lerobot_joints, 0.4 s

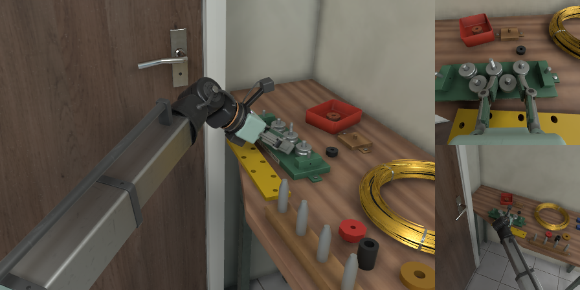R joints -45 98 166 167 -42 -61 -126, 794 550 37, 82 -1 -57, -1 -100 0, 39. Torso joints 415. Base. Camera 355 -196 519, 31 81 -50, 93 -36 0
{"j1.pos": -44.7, "j2.pos": 98.2, "j3.pos": 165.7, "j4.pos": 167.0, "j5.pos": -41.8, "j6.pos": -60.7, "j7.pos": -126.4, "grip.pos": 41, "t1.pos": 415.1, "forward.pos": 0.0, "left.pos": 0.0, "turn_left.pos": 0.0}

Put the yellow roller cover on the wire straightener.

{"j1.pos": -44.7, "j2.pos": 98.9, "j3.pos": 166.2, "j4.pos": 167.5, "j5.pos": -41.6, "j6.pos": -61.2, "j7.pos": -127.0, "grip.pos": 47, "t1.pos": 415.1, "forward.pos": -0.1, "left.pos": 0.0, "turn_left.pos": 0.0}
